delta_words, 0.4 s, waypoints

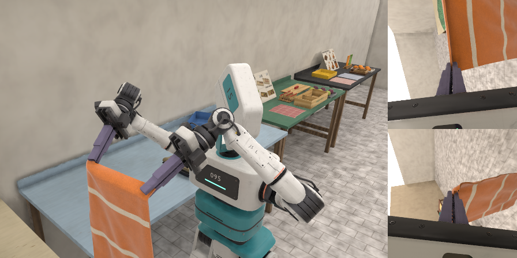R -265 459 811, -25 46 -85, 33 87 38, 3. L -98 460 665, -69 49 -53, 33 87 38, 3. Base. Camera 1880, 1 41 91, 100 -3 0

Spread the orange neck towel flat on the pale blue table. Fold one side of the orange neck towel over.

R away 1 tipaway 0 close 3 L left 1 tipaway 0 close 3 B506500401
